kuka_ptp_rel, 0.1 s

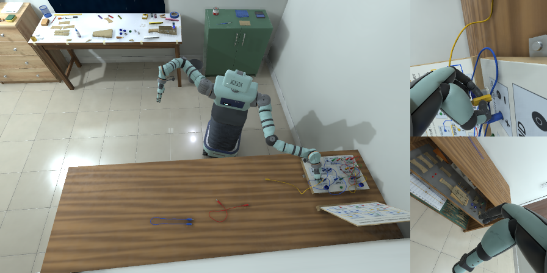R joints -62 56 99 122 132 -89 15, 244 -551 192, -1 -15 -99, 100 -1 -1, 81, tips 13 -10 103, 18 89 104, 3 90 105. L joints 86 31 95 70 138 68 49, 593 718 59, 12 73 -67, -99 12 -5, 2, tips 15 -26 91, 16 -44 93, 6 -37 53. Torso joints 118. Base. Camera 1213 -57 1389, -50 -6 -86, -21 98 5

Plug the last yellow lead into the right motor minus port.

L: PTP_REL {A1 -0.14, A2 0.08, A3 0.11, A4 -0.29, A5 0.20, A6 -0.28, A7 0.05}
L: GRIP(0.0)
